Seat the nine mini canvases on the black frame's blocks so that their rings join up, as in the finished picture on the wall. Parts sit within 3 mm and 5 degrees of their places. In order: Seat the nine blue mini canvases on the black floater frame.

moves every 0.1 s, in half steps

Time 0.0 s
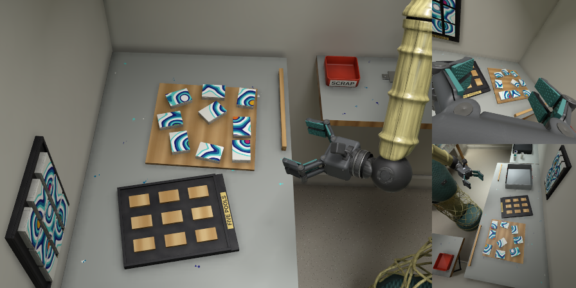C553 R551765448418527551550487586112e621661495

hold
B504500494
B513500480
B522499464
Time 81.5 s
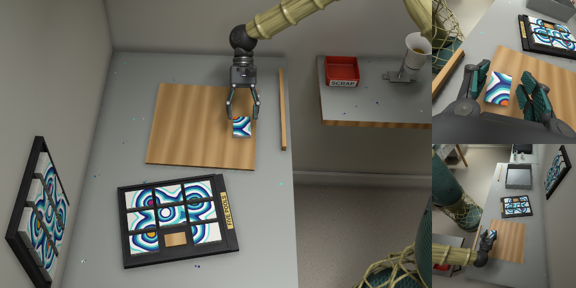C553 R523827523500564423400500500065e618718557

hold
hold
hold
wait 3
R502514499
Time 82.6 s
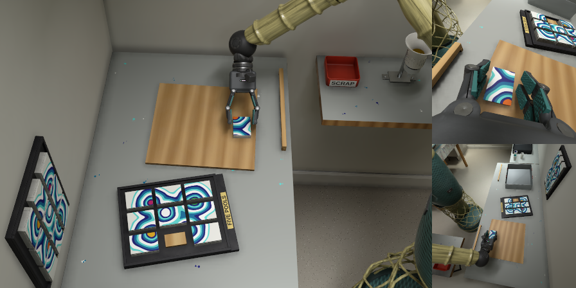C553 R523834523500564423400500500065e616721558

R499512498
R499506498
hold
R502498499500500500482
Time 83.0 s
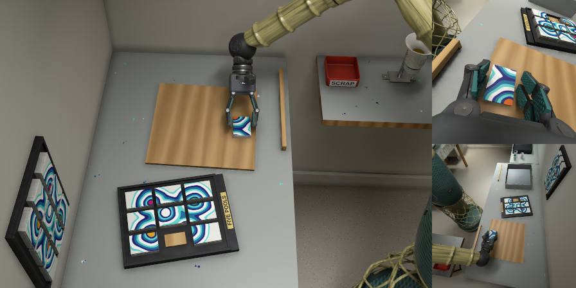C553 R523836523500564423400500500065e615722558

hold
R500500500
hold
hold
hold
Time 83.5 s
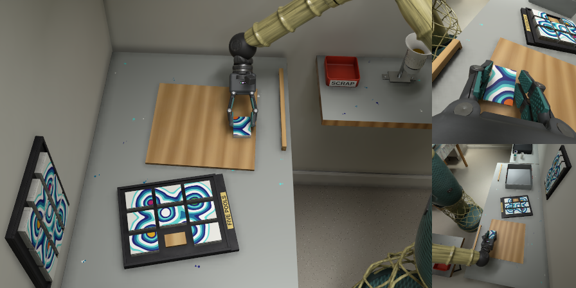C553 R523835523500564423400500500054e615722558

R500488500
R500476500
R501464497
R499460494
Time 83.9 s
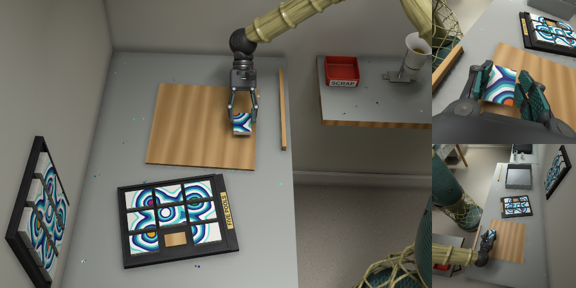C553 R523830523500564423400500500054e617720557

R489468479500508500500
R480480456501518502500
R468486430501528502500
R459486412503536501500
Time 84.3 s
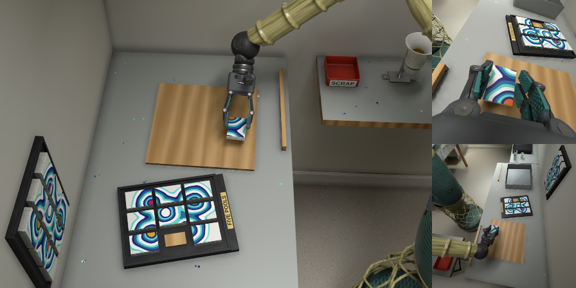C553 R517825512488564425401500516054e618714554

R452488398504542502500
R450490390502544503500
R449494388502544503500
R447496389502546503500
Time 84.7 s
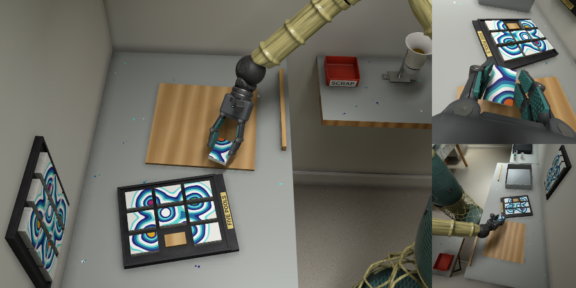C553 R506824488464566434411497546054e616707546

R447496389504546502500
R448496387503546501500
R448498386503546501500
R448502387504546502500
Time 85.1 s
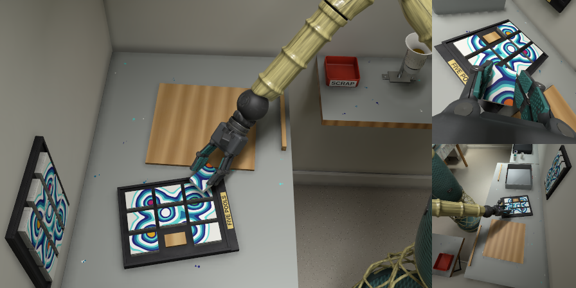C553 R495823464444567452432496573054e608706537

R449504388504544502500
R449504388501544502500e434554463
R447506389501544502500
R449508388504544502500
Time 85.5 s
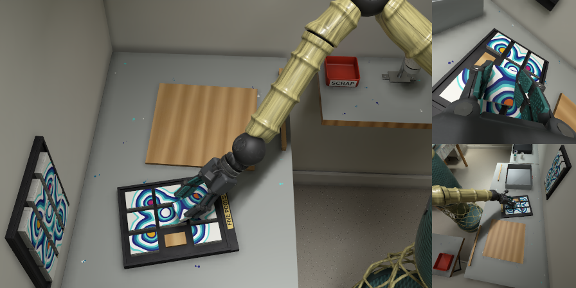C553 R483825440431568474460494591054e594715526

R454510401504538502500
R463510419503532501500
R475510445501524502500
R485508465501514502500
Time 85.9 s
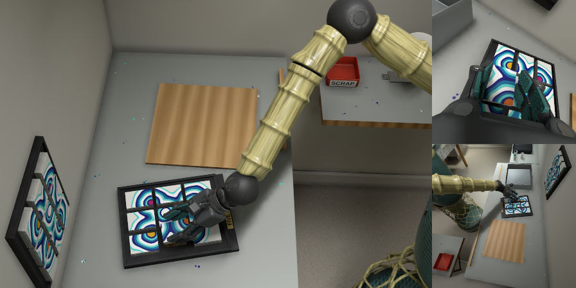C553 R476827425427568491480492598054e582720508

R492504484500506500500
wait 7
R500500500
hold
hold
R500502500
